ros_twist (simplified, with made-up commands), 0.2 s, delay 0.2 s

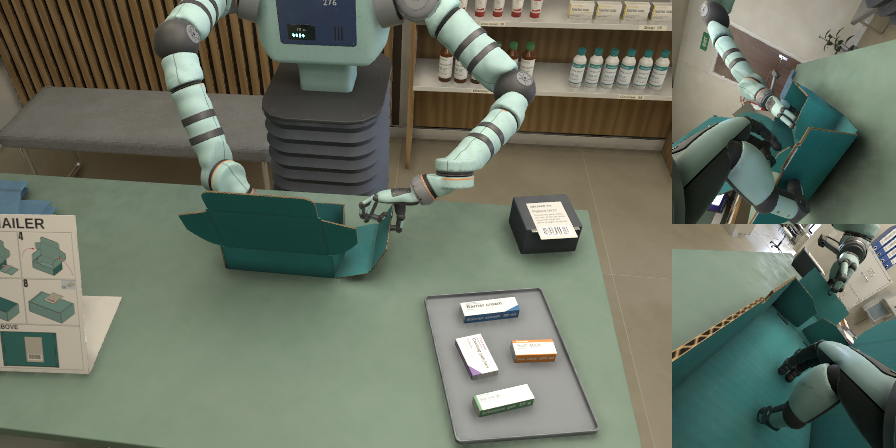R 499 -26 15, 4 0 -100, 8 100 0, 45, tips 13 11 105, 18 68 105, 3 68 105. L 486 194 77, 32 -34 -89, -1 93 -36, 26, tips 14 -12 90, 13 -66 92, 5 -37 62. Base. Camera 1462 311 967, -73 -15 -67, -17 98 -4

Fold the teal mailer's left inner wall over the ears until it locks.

right_twist: {linear: {x: 0.000, y: 0.000, z: 0.000}, angular: {x: 0.00, y: 0.00, z: 0.00}}
right_gripper: {position: 0.030}
right_thumb: {thumb_x: 0.000, thumb_y: 0.000, thumb_z: 0.000}
right_index: {index_x: 0.000, index_y: 0.000, index_z: 0.000}
right_middle: {middle_x: 0.000, middle_y: 0.000, middle_z: 0.000}
left_twist: {linear: {x: 0.003, y: -0.157, z: 0.047}, angular: {x: 0.76, y: 0.03, z: -0.02}}
left_gripper: {position: 0.026}
left_thumb: {thumb_x: 0.006, thumb_y: -0.003, thumb_z: 0.002}
left_index: {index_x: 0.000, index_y: 0.000, index_z: 0.000}
left_middle: {middle_x: 0.000, middle_y: 0.000, middle_z: 0.000}
cmd_vel: {linear: {x: 0.000, y: 0.000}, angular: {z: 0.00}}
